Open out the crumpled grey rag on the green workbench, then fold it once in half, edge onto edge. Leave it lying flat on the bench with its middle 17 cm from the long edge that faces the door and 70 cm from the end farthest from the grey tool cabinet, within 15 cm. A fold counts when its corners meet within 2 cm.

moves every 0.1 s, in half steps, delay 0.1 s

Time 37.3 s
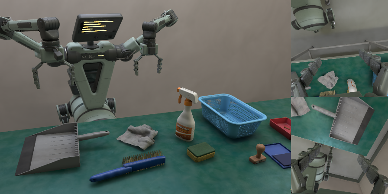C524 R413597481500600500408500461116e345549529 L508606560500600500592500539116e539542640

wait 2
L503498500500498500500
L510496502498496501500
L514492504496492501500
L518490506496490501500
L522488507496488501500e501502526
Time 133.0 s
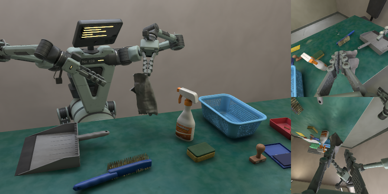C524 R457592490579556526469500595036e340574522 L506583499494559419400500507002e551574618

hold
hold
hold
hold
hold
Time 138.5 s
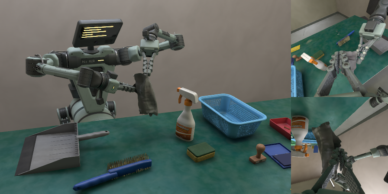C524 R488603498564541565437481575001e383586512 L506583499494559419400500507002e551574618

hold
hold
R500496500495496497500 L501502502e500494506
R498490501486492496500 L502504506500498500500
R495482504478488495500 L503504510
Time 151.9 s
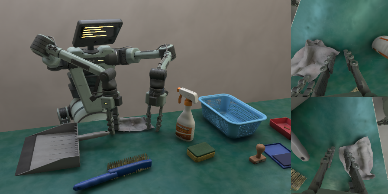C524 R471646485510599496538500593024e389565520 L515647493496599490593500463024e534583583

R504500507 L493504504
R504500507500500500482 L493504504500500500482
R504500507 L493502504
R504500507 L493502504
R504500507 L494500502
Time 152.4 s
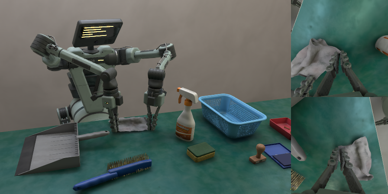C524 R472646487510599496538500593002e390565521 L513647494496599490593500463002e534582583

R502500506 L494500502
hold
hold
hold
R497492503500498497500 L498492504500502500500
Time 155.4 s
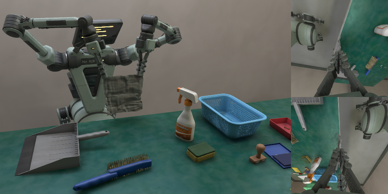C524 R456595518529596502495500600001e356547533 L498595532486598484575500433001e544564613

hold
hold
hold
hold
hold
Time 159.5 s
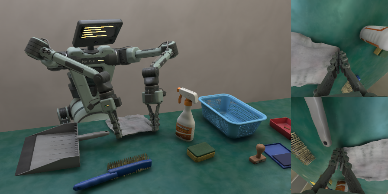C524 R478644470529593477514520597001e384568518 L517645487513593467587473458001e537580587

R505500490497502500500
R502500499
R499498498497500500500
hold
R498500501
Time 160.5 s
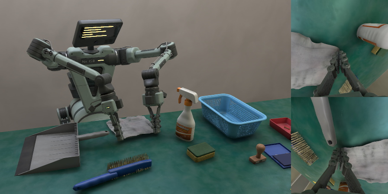C524 R479645467529592474515523596001e386569518 L518645484515593465587471459001e536580586

R490472522495484504500 L491472523502518496500
R486464533494476505500 L488464532503526495500
R483464541494470505500 L484464540503534492500e517480535
R479470547492468506500 L482468544502538490500e518480540
R477478551492464506500 L481478548503542492500e521490540
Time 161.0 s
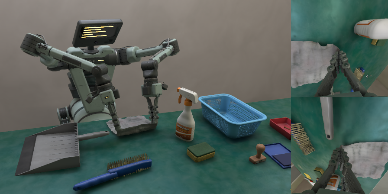C524 R475636477532592476491529595001e377563520 L514636494511592463570467437001e541575595

R479486552492462506500 L480488551505544490500e522496539
R477498551492462509500 L479498549505544490500e521500537
R476508552492464509500 L479508549505542490500
R477514551492464506500e470496505 L482514547503542492500
R479516547492466506500 L484516545503540492500
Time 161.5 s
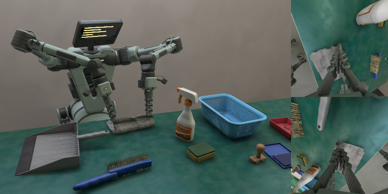C524 R468636492533592479456534583001e367560522 L509636508504593463535464413001e547576605

R483522541495470507500 L485522541503534492500
R484526537495474507500 L486526536505530493500
R486528530495478504500 L488528529503526495500
R488524526495482504500 L490526525502522496500
R491520521498486504500 L493520519503516497500
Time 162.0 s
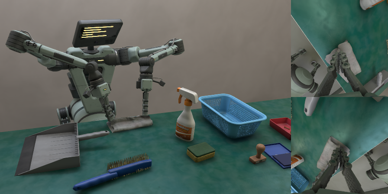C524 R465641501534592482438536569001e363562521 L505642516500593464509465407001e550579610

R495514512500490503500 L496512511502510499500
R497506505 L498506504502506499500
hold
R500500500500500500500
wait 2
L498500504
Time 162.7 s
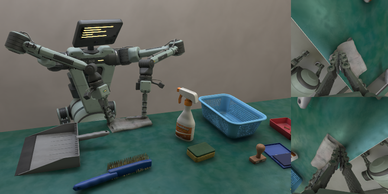C524 R464644503533593483433536565001e362563521 L504644518499594466502466406001e551581611

L495502507
R499502498 L494502508
L492502509e500492506
R499502498 L495500510
R499500498 L495500507
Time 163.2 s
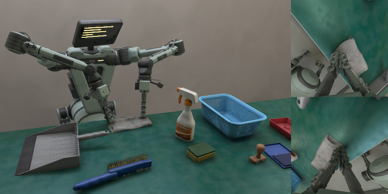C524 R463644503533593483433536565001e362563521 L503644521499594466502466406001e551580612

hold
L498500501
hold
hold
R500502500500500500522 L500500500500500500522
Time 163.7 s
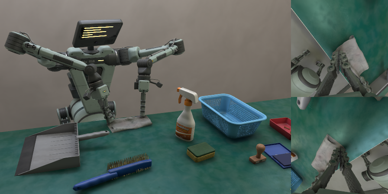C524 R463644503533593483433536565001e362563521 L502644521499594466502466406001e551580612

hold
hold
hold
hold
hold
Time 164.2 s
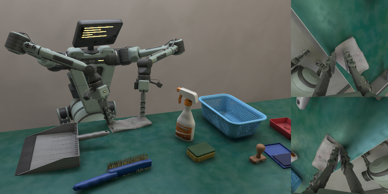C524 R463645503533593483433536565012e362563521 L502644521499594466502466406023e551580612

hold
hold
R498496501 L500498500
R494484502 L501484504
R491466505 L501466510
R488442508e480476517 L500444516
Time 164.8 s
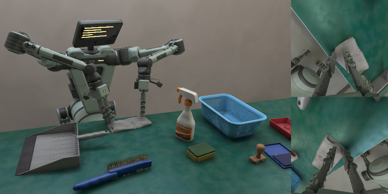C524 R463643503533593483433536565023e361563521 L503643522499594466502466406023e551580613

R484428509e474470522 L501428517
R485436507 L500434516
R490454503 L499454508
R497478500 L500478503
R500494500
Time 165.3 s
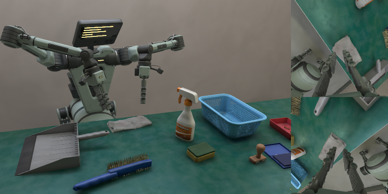C524 R459627505534593483433536565023e355557525 L503627525499594466502466406023e551575617

hold
hold
R504506499503500503497 L500506494504500502500
R512514495508498506500 L501514489511502504490
R522526492516498513490 L500526482518504506500
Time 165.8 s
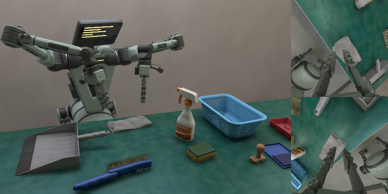C524 R460628504531594486432532566023e358558524 L503628524497595470502470405023e550575615

R529534494521498516477 L501534473525506508477
R533538493526498518500 L500538469529506509500e477506436
R532540491526498518500 L500540469529506509500e473508434
R529540494521498516500 L499542474523506509500e476516444
R523542496516498513500 L499544480518504506500
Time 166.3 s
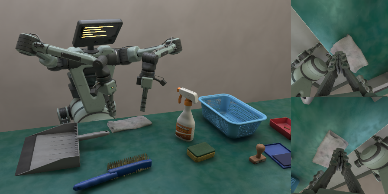C524 R468637502517598507428508569000e374564519 L502637517489599493498493400000e545576601

R515542495508498506500 L501542489511502504500
R506540498 L500538494
R500530500500500500500 L499530498
R498518501 L498518501
R498508501 L497508505
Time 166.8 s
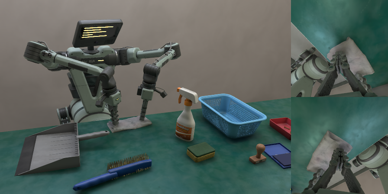C524 R470647502512598513427500568000e382572516 L502647515486599500497500400000e543582594

R495502504 L493504511
R492502506e494490502 L489504518
R491502508 L486504520
R491502508 L487504519
R494500505 L490502516
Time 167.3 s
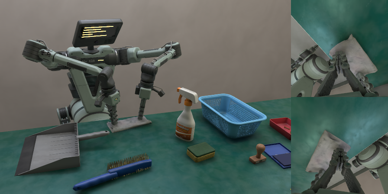C524 R469647503512598513427500568000e381570517 L500647519486599499497499400000e544582596

R495490504 L493492511
R498476501 L497478505e496484501
R500454500 L498452501
R500438500 L500438500
R500444500 L500444500
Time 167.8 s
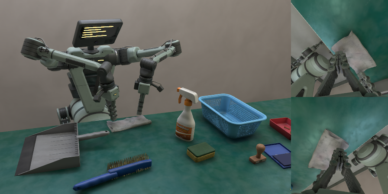C524 R468638504512598513427500568000e379567518 L499638520486599500497499400000e544578598

R500460500 L499460498
R500480500 L499480498
L500494500
hold
hold
R494492492500506497500 L500500500496504493513
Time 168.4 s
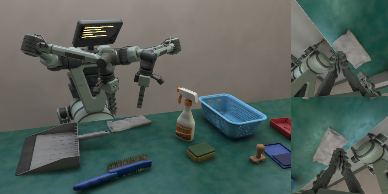C524 R468633504512598513427500568000e379565519 L498633520486599500497499400000e543576598

R483484480501514492500 L500500500491510487515
R467472468501522483500 L497498500485516476500e492476506
R458462457502530477500e416496506 L497498500480522467527
R452456449502534475500e408496510 L494496500475526461500
R449456443504536473500e407506511 L493496498473528460532
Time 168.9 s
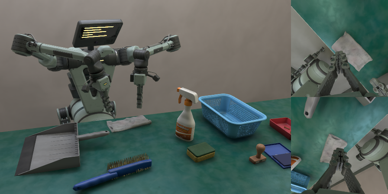C524 R460625496528595510442508581000e361564520 L498632520506599487481489402007e541570599

R448464436504538473500e411514513 L488498495473528460500
R449470428502540472500e419520513 L479500491475528461500
R454476418502540472500e429524513 L471504488476526463500
R456484409502540472500e442528510 L463506484476526463500
R457490403502540469500e450530509 L460506481475526461500
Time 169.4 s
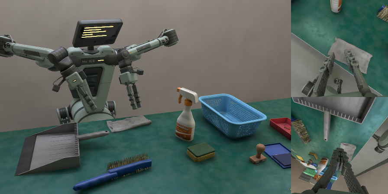C524 R447616476554584497480517596000e340570523 L492633518535584458450479416034e534563595

R457490403502542469500e454532508 L458506481475526461500
R463492401501544470500e465530506 L453508479476526463500
R470498400501542470500e477528501 L449510477476524463500
R478506398502544469500e489526496 L443512473476526463500
R488512397503546466500e502522490 L437512469476526463500
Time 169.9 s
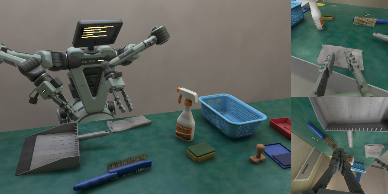C524 R437615448571566473524513596000e333578524 L479635512547554431424485436034e517559580

R497514400502544469500 L436514471477524464500
R499514409502540472500 L438514471478522468500
R499512430500532479500 L452510478483518477500
R501508455498520486500 L470506486490512485500
R503502479499510493500 L486502493496506493500
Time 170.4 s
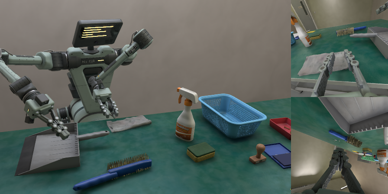C524 R435618426572549451556501583000e336582521 L465638505544527414411498454034e499563568

hold
L500500500500500500500
hold
hold
hold
